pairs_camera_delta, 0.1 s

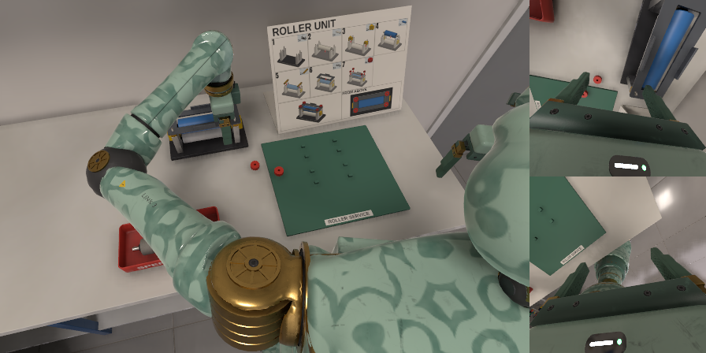R 424 -3 612, -1 53 85, 99 14 -8, 110. L -103 -133 760, -1 52 85, -22 -83 51, 95. Base. Camera 1584, 0 -53 -85

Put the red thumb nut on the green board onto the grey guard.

R: position x=+0 y=+0 z=+0 | L: position x=+51 y=+35 z=+0 rotation rx=-0.8 ry=+0.4 rz=-0.2 | base forward=+0 left=+0 turn_left=+0.0
